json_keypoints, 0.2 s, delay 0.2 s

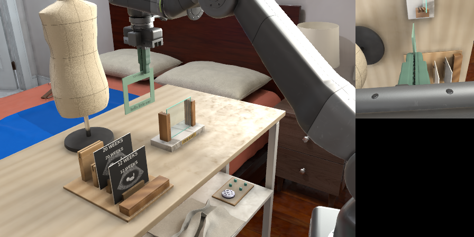R 670 -365 1053, 1 2 -100, -95 30 0, 1. Camera 202 594 1374, 33 -85 -42, -94 -34 -4
{"arm": {"points": [669.1, -366.7, 1172.9, 680.4, -367.8, 1053.0, 660.1, -361.4, 1052.9]}}

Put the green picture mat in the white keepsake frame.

{"arm": {"points": [626.0, -452.7, 1188.4, 637.2, -452.4, 1068.5, 618.0, -446.2, 1068.4]}}
